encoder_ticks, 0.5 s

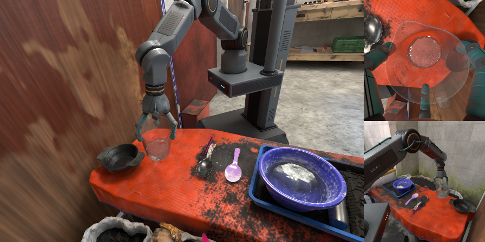R joints -40 57 63 -23 62 64, 590 411 669, 15 1 -99, 78 -61 12, 112, tips 0 -60 147, 56 35 147, -56 35 147. Torso joints 296. Camera 593 921 1024, -16 -83 -54, -96 26 -12
1596,2698,2763,1783,2756,2776,112,0,-60,147,56,35,147,-56,35,147,296

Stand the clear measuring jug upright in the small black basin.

1755,2773,2601,1897,2780,2796,97,2,-44,147,12,14,142,-20,24,145,296
